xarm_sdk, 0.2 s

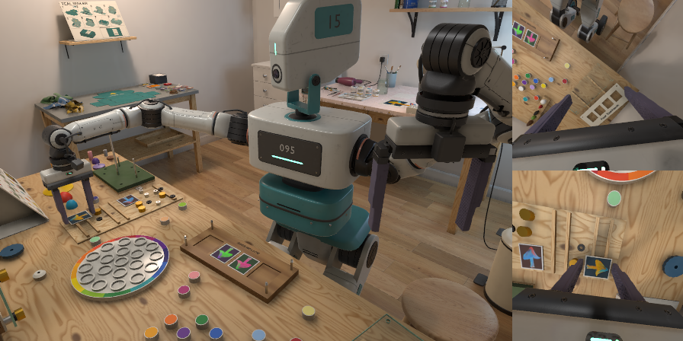R 498 -550 31, 0 0 -100, 99 -15 0, 70. L 383 394 298, 0 -1 -100, -59 81 -1, 128. Base. Camera 907 479 617, -71 -55 -43, -60 80 -3
right.set_servo_cartesian([497.8, -549.7, 31.3, 179.9, 0.1, 81.5])
right.set_gripper_position(463)
left.set_servo_cartesian([382.7, 394.2, 298.2, -179.6, -0.4, -143.9])
left.set_gripper_position(850)
base.move(0.0, 0.0, 0.0)

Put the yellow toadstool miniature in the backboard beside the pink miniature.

right.set_servo_cartesian([497.9, -549.7, 28.3, 180.4, -0.1, 81.5])
right.set_gripper_position(357)
left.set_servo_cartesian([382.7, 394.3, 298.0, -179.7, -0.4, -143.9])
base.move(0.0, 0.1, 0.0)
